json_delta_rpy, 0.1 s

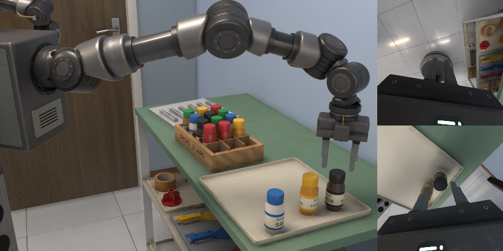R 197 -883 907, 0 0 -100, -2 -100 0, 51. L 526 168 931, 0 0 -100, 19 -98 0, 16. Base. Camera -790 -868 1375, 87 32 -36, 34 -94 -2

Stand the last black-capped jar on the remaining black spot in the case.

{"right": {"position": {"x": 0.0, "y": 0.2, "z": -7.1}}}
